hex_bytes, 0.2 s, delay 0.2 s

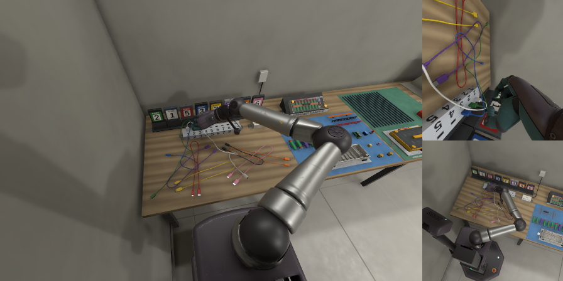R -57 634 592, -40 70 58, -81 2 -58, 13, tips 17 27 106, 18 67 108, 7 43 74, -10 40 66, -21 40 59. Base. Camera 763, 0 79 61, 100 0 0

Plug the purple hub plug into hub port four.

82D8387D27369106E6DD6800800800800800800800800800800800800800800800800800800
